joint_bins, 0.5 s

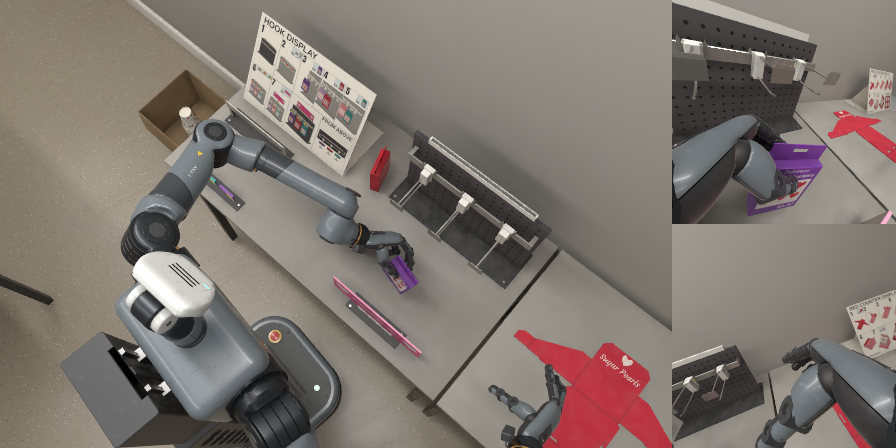R joints -15 54 40 94 -83 68 -161, 481 -473 360, 32 71 -63, 91 -42 -2, 96, tips 17 -13 122, 29 106 123, 6 107 125, -18 107 121. L joints 60 45 -77 99 -138 25 -79, 507 -104 150, -12 -73 -67, -99 9 9, 22, tips 17 -26 124, 25 -64 125, 6 -64 125, -13 -42 57. Torso joints 695. Base. Camera 176 -340 1584, 19 29 -94, 76 -65 -5

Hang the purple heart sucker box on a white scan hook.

128 128 128 127 128 128 127 255 128 128 128 128 128 128 128 128 128 128 128 128 84 168 168 143 95 104 151 19 128 128 128 128 128 128 128 128 128 128 128 128 128 128 128 128
